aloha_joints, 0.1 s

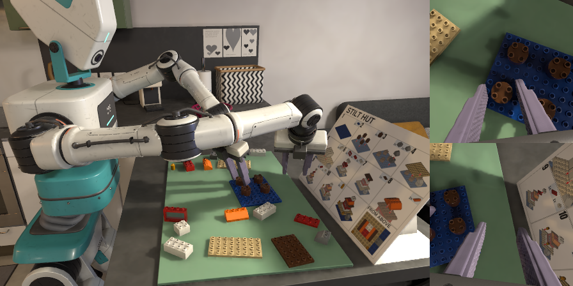R joints 97 17 -96 36 -58 74 -56, 685 -109 1010, 17 50 -85, 95 -32 0, 47. L joints 113 -7 -123 74 -78 72 -71, 542 -3 937, 31 22 -93, 56 -83 0, 43. Torso joints 355. Base. Camera 353 -867 1415, 11 92 -37, 99 -13 -2
[1.975, -0.115, -2.146, 1.299, -1.363, 1.250, -1.239, 0.34, 1.686, 0.305, -1.668, 0.633, -1.005, 1.286, -0.971, 0.37, 0.355, 0.000, 0.000, 0.000]

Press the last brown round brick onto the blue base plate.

[1.975, -0.115, -2.146, 1.298, -1.363, 1.250, -1.239, 0.34, 1.685, 0.305, -1.668, 0.633, -1.005, 1.285, -0.971, 0.37, 0.355, 0.000, 0.000, 0.000]
